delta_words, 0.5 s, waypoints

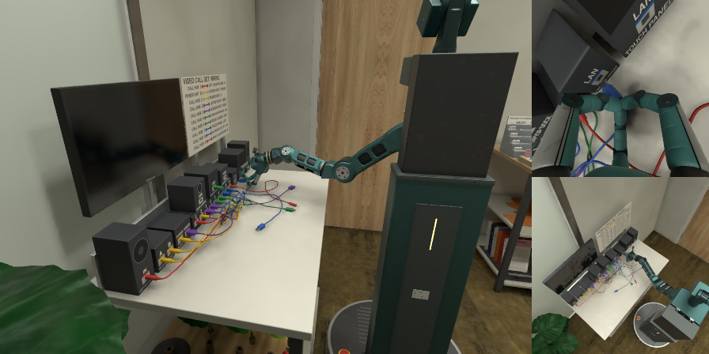R -98 505 1303, -57 79 22, 81 58 -1, 0, tips 0 -6 135, 8 5 138, -9 5 138. Base. Camera 535, 0 35 94, 100 1 0

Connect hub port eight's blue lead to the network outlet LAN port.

R left 6 up 4 away 5 tipaway 1 cw 1 open 6t500512490i478487479m521488480 B500500500
